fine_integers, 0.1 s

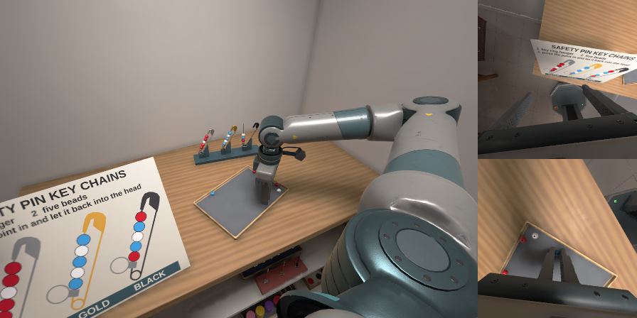R 400 -515 839, 0 0 -100, -39 92 0, 14. L 514 94 1172, 0 0 -100, 0 -100 0, 128. Base. Head -48 37. Camera 113 -66 1402, 54 -59 -60, -74 -67 0
39996,-51527,83862,6168,-30779,-70,1372,51427,9425,117158,-31402,-16,33,12800,0,0,0,-8314,6433

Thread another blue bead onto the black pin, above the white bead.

40085,-51611,86628,6578,-30731,28,1072,51433,9421,117157,-31412,-17,17,12800,-3,-5,-5,-8305,6434
